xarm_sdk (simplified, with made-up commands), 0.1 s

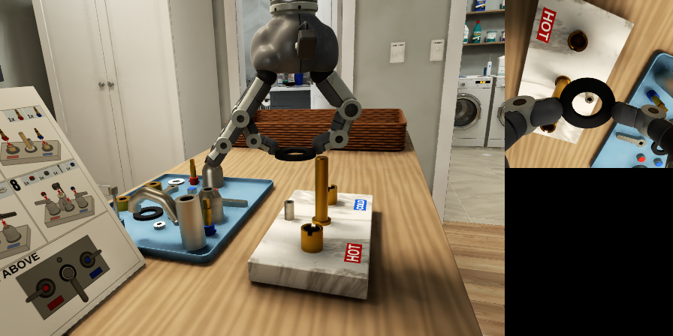R 487 78 1001, 2 -1 -100, 91 42 1, 46, tips 0 -37 159, 30 110 169, 0 32 161, -30 110 169. Base. Camera 327 537 1117, 43 -86 -28, -90 -43 -5
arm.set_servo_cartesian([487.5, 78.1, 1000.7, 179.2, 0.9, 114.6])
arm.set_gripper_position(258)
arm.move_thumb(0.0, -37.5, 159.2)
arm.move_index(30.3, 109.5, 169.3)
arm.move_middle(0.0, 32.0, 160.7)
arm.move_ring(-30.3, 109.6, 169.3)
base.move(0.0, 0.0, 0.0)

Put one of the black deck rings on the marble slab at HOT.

arm.set_servo_cartesian([461.3, 106.8, 977.9, 179.3, 0.4, 101.1])
arm.set_gripper_position(174)
arm.move_thumb(0.0, -33.0, 157.6)
arm.move_index(30.3, 111.1, 168.2)
arm.move_middle(0.0, 26.8, 158.1)
arm.move_ring(-30.3, 111.1, 168.5)
base.move(0.1, 0.0, 0.0)
